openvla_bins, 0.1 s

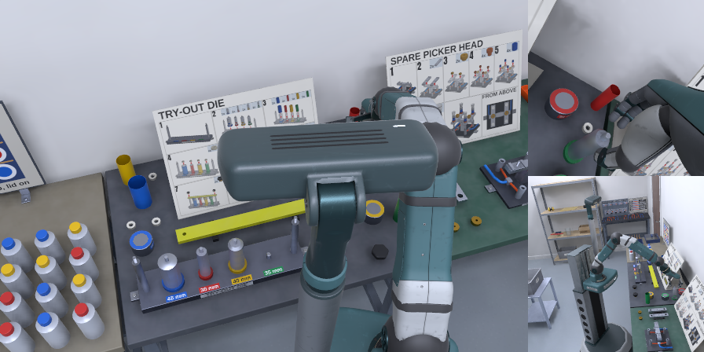R 280 -123 1438, 2 64 77, 3 -77 64, 42, tips 15 19 124, 22 75 125, 4 76 125. Base. Camera 1166, -1 -63 -77

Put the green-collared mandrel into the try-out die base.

128 134 135 129 128 130 111 128 128 128 128 128 128 128 128 128 128 128 128
